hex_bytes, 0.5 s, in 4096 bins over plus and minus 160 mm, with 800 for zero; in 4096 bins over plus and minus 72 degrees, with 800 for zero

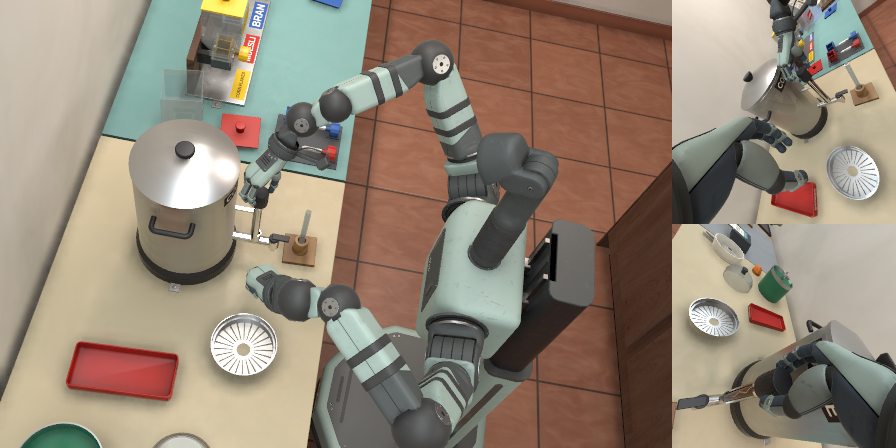R 50 1349 895, 0 100 0, -78 0 -63, 38, tips 13 14 105, 20 65 105, 5 65 106, -8 34 55. L 67 1271 619, 0 100 0, 55 1 -84, 36, tips 13 -15 105, 20 -63 105, 5 -64 105, -9 -34 56. Base. Camera 1612, 13 84 52, 99 -15 0

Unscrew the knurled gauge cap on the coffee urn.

80981480780A802E958698008008008008008008008008008008008007FB8048028008008008DA800800800800800800800800800800800800800800800
